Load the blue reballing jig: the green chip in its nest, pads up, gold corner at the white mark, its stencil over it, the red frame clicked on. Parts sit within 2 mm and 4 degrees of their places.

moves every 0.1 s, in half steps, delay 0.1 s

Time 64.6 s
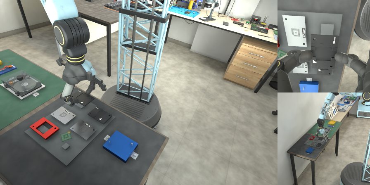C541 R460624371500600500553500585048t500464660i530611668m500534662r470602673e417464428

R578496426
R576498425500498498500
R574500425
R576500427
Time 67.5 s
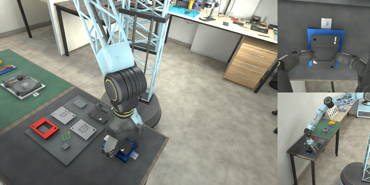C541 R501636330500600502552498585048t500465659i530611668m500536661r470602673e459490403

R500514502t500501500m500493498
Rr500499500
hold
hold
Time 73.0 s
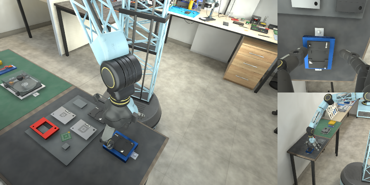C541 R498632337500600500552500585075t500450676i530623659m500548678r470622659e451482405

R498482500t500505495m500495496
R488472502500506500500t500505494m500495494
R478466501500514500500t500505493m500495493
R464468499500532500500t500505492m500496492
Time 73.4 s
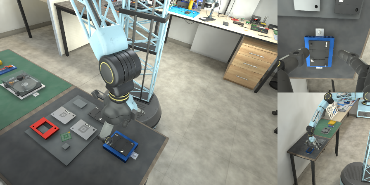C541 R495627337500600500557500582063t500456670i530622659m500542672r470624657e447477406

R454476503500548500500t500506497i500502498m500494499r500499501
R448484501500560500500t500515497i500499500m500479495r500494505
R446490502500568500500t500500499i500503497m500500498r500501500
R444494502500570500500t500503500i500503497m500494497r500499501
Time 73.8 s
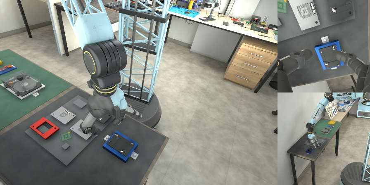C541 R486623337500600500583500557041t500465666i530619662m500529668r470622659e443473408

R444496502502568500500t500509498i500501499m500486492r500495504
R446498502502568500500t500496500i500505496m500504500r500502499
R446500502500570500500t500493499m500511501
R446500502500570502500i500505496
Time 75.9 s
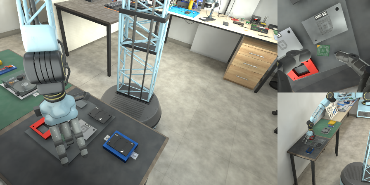C541 R450634339500600500551500414055t500460663i530625657m500538665r470624657e433480416

R502506502500502500500
R502508502m500496497
R500508502500502500500m500496499
R500508502m500495500
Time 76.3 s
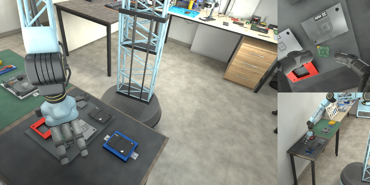C541 R450636339500600500550500413043t500465657i530625657m500532660r470624657e434482416

R502508502500502500500t500501501
R502508500t500502501m500498500
R500510500t500504500
R500510502i500499501m500498499
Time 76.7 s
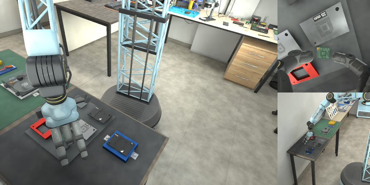C541 R450638339501600500549500413038t500467658i530625657m500529660r470624657e434483416

R500508502t500504499i500495504m500494498r500495504
R500508500t500501500i500501500m500500501r500501500
R500508500i500501499m500502501
R502508500
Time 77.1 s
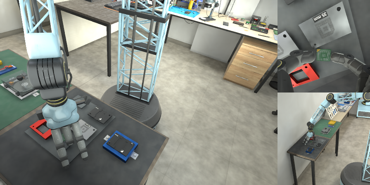C541 R450640339501600500549500413033t500469657i530623658m500526660r470622659e435485416

R502508500
R500508500
R500506500
R500506500
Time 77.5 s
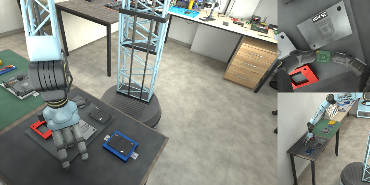C541 R450641339500600500549500413036t500469658i530624657m500528660r470624657e436487416

hold
R500504500
hold
hold
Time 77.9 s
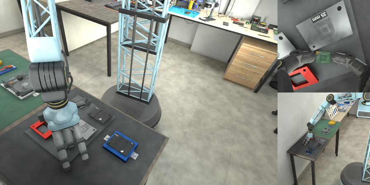C541 R450642339500600500549500413036t500469658i530624657m500528660r470624657e436487416

hold
Rt500500501
hold
hold
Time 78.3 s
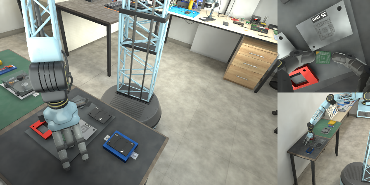C541 R450642339500600500549500413036t500469658i530624657m500528660r470624657e436487416

Rt500504500m500497500
Rt500507500m500493500
Rt500510500m500490500
Rt500501499i500499501m500498499r500499501
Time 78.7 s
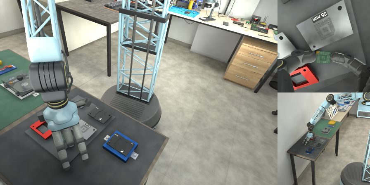C541 R450642339500600500549500413025t500474658i530624657m500523660r470624657e436487416

Rt500501499i500495505m500498499r500494505
Ri500493506r500493506
Rt500502499i500493506m500498499r500492506
Ri500493506r500492506
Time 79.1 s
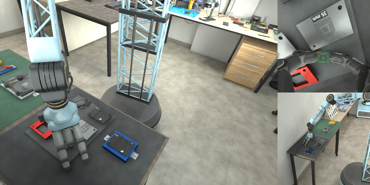C541 R450642339500600500549500413024t500475657i530618662m500522659r470619662e436487416

Ri500492506m500497499r500492506
R500500502i500494504
Ri500498502r500492506
R498500502i500498501
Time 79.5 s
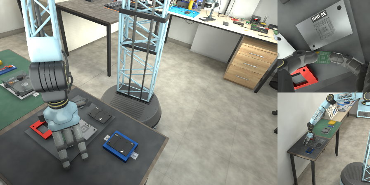C541 R450642339501600499549499413024t500475657i530612667m500522659r470616664e436487416

R498500502i500497502r500492505
R498500502i500498501r500492505
R498500502i500497501r500492505
R498500502
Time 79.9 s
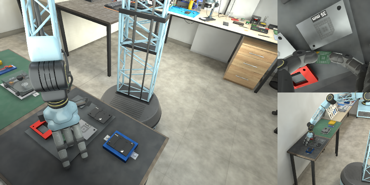C541 R450641339501600499549499413024t500475657i530609669m500522659r470614665e435487416

R498500502i500496502r500493505
R498500502
R498498502
Rr500492505
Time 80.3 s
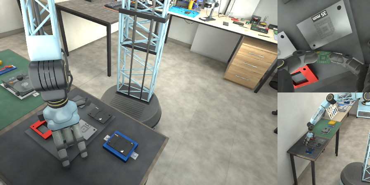C541 R450641339501600499549499413024t500475657i530605671m500522659r470613666e435486416

R500496502
R500494502
R500490500
R500484500
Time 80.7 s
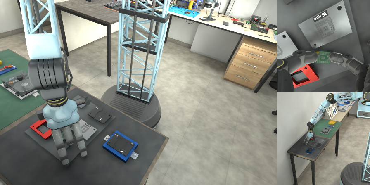C541 R450639339501600499549499413024t500475657i530605671m500522659r470607670e435485416

R500478498
R500474498
R500480500
R500490502
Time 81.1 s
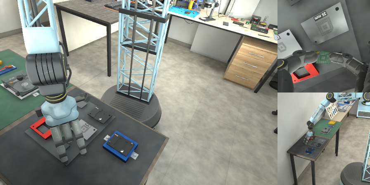C541 R450635339500600500549499413024t500475657i530605671m500522659r470606671e433480416

hold
R500500500
hold
R500498500
R500494500
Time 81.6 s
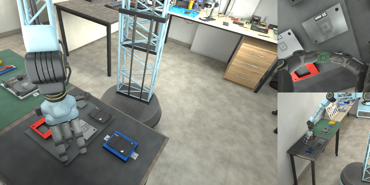C541 R450634339501600500549500413024t500475657i530605671m500522659r470606671e433480416

R500486500500496500500
R502478500500488500500
R508474499500472500500
R512474498500454500500
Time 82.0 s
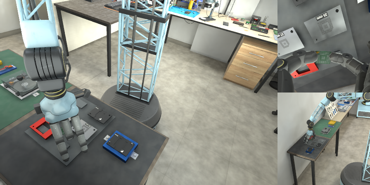C541 R451630339500600500558499419024t500475657i530605671m500522659r470606671e432476416

R518478497500444500500
R521482495500438500500
R527484494500434498500
R529488494500434498500
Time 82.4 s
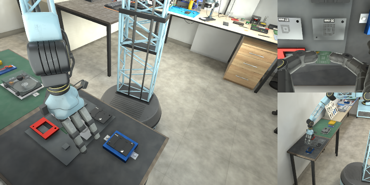C541 R456626338501600499588499453024t500475657i530605671m500522659r470606671e431474416

R528492496500436500500
R529492494500436500500
R531494494500434500500
R532496495500434500500
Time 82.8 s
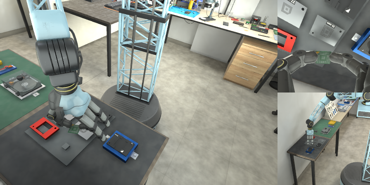C541 R462624337501600500600499501024t500475657i530605671m500522659r470606671e433475415

R530496496500436500500
R529496494500436500500
R529498494500434500500
R531500494500434500500
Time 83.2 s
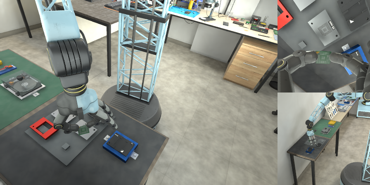C541 R468624336500600500587500549024t500475657i530605671m500522659r470606671e435476413

R531500494500434500500
R529498494500436500500
R529498494500436500500
R529500494500434498500
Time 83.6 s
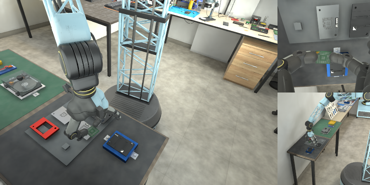C541 R475623334500600500553500585024t500475657i530605671m500522659r470606671e438477411

R531502494500434498500
R532500495500434500500
R532500495500434500500
R530502496500436500500
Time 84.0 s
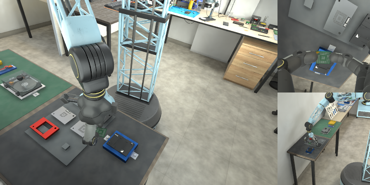C541 R481623333500600501511499599024t500475657i530605671m500522659r470606671e440478410

R529504494500436500500
R529502494500434500500
R529504494500434500500
R529504494500434500500
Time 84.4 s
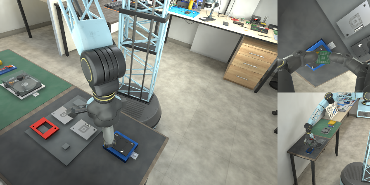C541 R488624332499600501457499590024t500475657i530605671m500522659r470606671e445480408

R530506496500438500500
R530508496500444498500
R528512496500452498500
R525516494500462500500
